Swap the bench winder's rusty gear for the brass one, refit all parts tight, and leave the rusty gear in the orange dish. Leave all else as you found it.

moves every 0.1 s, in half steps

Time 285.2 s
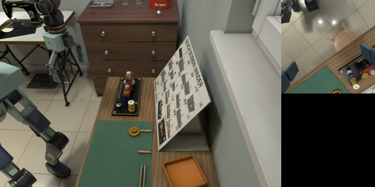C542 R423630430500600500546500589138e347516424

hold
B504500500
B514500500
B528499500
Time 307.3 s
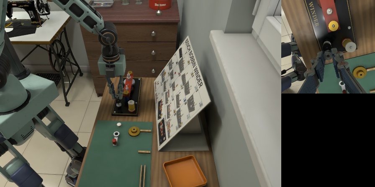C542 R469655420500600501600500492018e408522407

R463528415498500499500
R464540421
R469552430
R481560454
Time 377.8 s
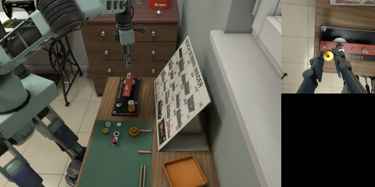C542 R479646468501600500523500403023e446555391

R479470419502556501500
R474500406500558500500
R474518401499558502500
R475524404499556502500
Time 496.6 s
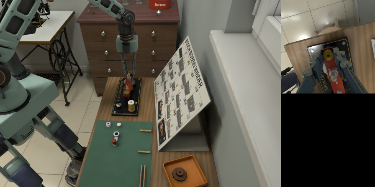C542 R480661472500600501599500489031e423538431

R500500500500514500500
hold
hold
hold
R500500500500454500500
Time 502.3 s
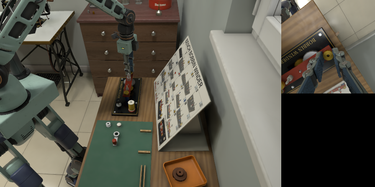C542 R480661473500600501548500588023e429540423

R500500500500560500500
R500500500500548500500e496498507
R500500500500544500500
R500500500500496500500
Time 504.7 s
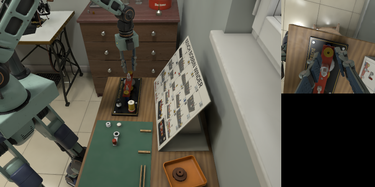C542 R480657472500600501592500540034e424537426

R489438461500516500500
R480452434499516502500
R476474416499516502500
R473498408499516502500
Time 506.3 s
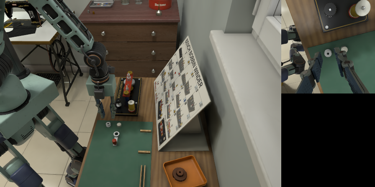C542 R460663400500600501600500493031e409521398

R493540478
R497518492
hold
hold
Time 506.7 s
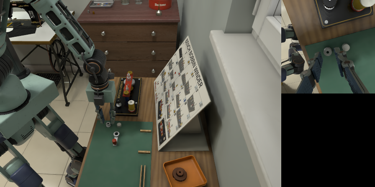C542 R459668397500600500600500493031e413523397

hold
R499514502
R499526502
R499528502
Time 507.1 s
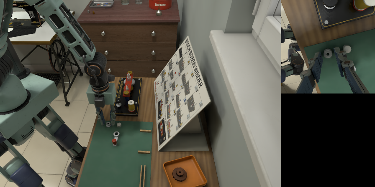C542 R459672397499600500600501493031e415525397

R499520502
R500510500
hold
R500500500
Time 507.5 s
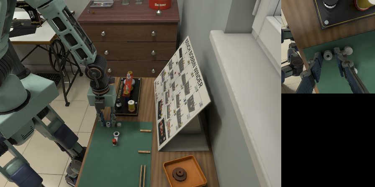C542 R459673397500600500600500493031e417526397

R500500500501500498469
hold
hold
hold
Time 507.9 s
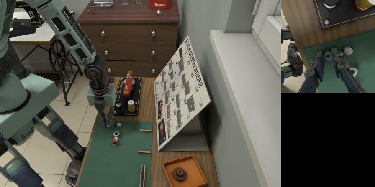C542 R459674397500600501600500493019e417526397

hold
hold
hold
hold
R500492500
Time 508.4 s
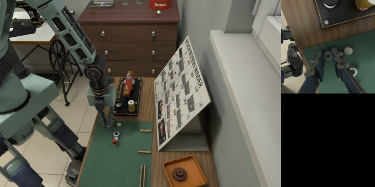C542 R459674397500600501600500493018e417526397

R501482503
R504462506
R506444514
R515434537499500502500
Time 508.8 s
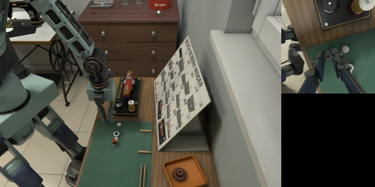C542 R460666399501600501600499492018e411522398

R525434560
R533450580
R537468589
R540482593
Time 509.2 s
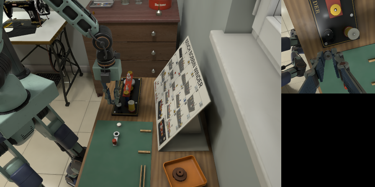C542 R466654415500600500600500493018e407521404

R541488595
R541490595
R540494593
R533508576
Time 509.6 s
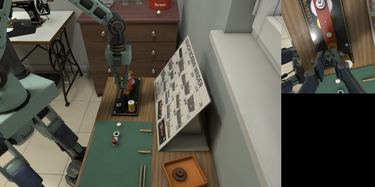C542 R475652435499600500600501492018e413525412

R523518552
R511514526
hold
R501500498
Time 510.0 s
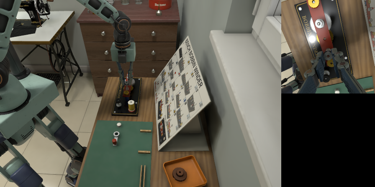C542 R478655443500600500600500493018e416528416

hold
hold
R500500500
R500506500
R500520500
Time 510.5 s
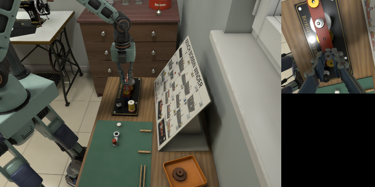C542 R478655443500600500600500493018e417528416

R498526499
R498522499
R498520499
R500522500
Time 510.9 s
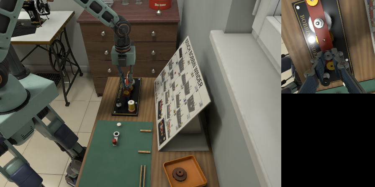C542 R478659443500600500600500492018e419529417

R500518500
hold
R498512499
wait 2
R502502501
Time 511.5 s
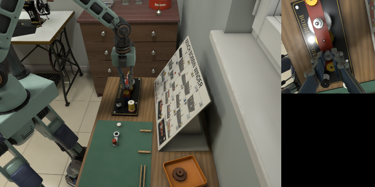C542 R478660443500600500600500492018e419530417

hold
hold
R500502500
R500500500
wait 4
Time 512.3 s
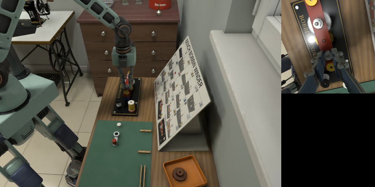C542 R478660443500600500600500493018e419530417

R500500500500500500514
hold
hold
hold
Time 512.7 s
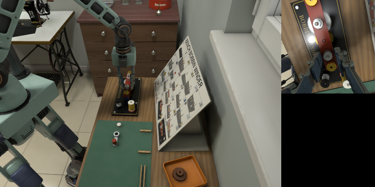C542 R478660443500600500600500493032e419530417

hold
R498498499
R498490499
R498476499
R497466487500500500504
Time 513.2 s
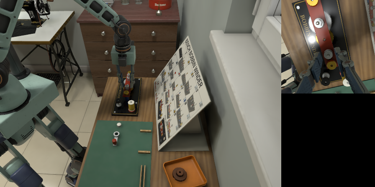C542 R478657442500600500600500493032e418529416

R494460463
R490472436
R487492417
R485508407
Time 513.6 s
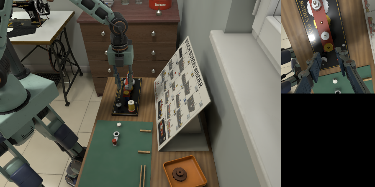C542 R476652430500600500600500493036e412524410

R486512405
R483514406
R484514404
R486516405
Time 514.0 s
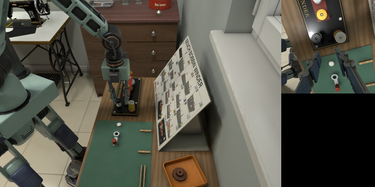C542 R473655409500600501600500493036e411522402

R485516407
R484522409
R487532412
R489542429
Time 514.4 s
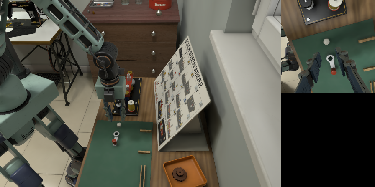C542 R470660389500600501600500493036e413523395

R493548456
R497538480
R498518495
hold
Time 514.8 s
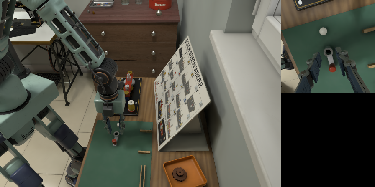C542 R469667383500600501600500493036e418527392

hold
hold
R502514501
R502526501500502500500
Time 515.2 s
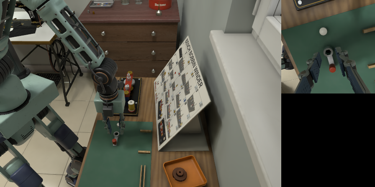C542 R469668383500600500600500493036e419527392

R502528501
R502522501
R500514500
hold
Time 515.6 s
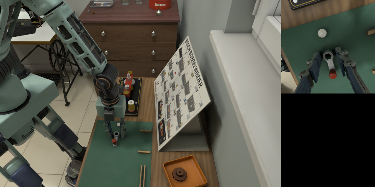C542 R469673383500600500600500492036e422530391

hold
R500498500500500500464
hold
R500500500
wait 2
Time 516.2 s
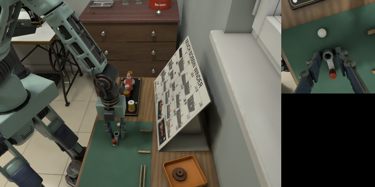C542 R469673383500600500600500492036e422530391

hold
hold
hold
hold
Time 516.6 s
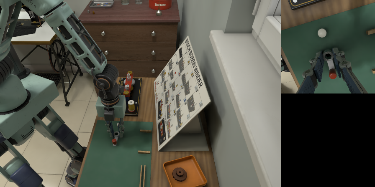C542 R469673383500600500600500492023e422530391

hold
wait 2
R500492500
R501480503
R502460510
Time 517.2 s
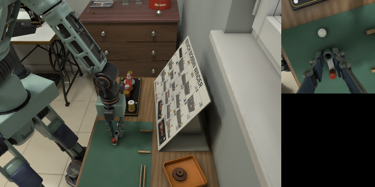C542 R469672383500600500600500492023e421528392

R502444521
R507438548
R513442576
R515458593
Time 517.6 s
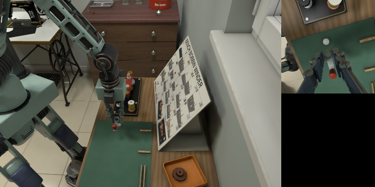C542 R471659393500600500600500492023e412523397

R516470600500498500500
R517478603
R518480604
R517482603
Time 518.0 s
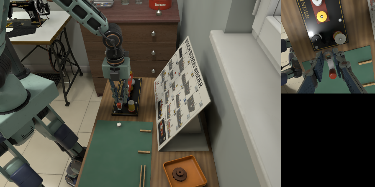C542 R474653415500600500600500492023e411523406

R516482605
R517482603
R517482603
R517482603
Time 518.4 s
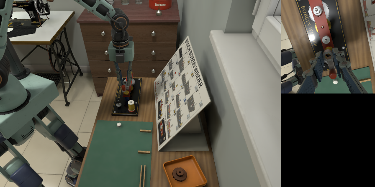C542 R477649438500600500600500492023e413525414

R517484603
R515500589501498498500
R512514569
R504516540
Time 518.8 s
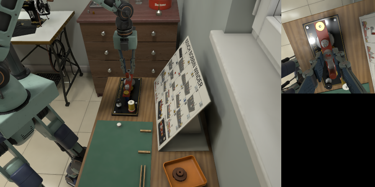C542 R480649458500600499600500493023e416530423

R498510517
R496506503
R497506501
R500504500
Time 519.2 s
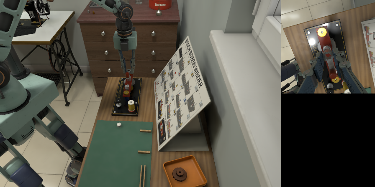C542 R480651460501600500600499493023e417531424

hold
hold
R500500500
R498502504
R495504504
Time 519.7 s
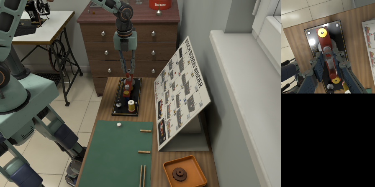C542 R480651460500600500600500493023e417531424

R495508504
R499510502
R500510500
R501510498
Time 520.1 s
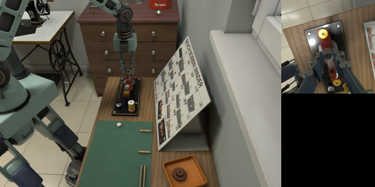C542 R479653461500600500600500493023e418531425

R499510497
R500512500
R500500500
hold
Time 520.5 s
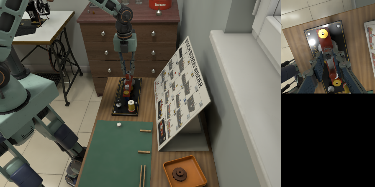C542 R479654461500600500600500493023e418532425

hold
hold
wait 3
R501500498
R502498496
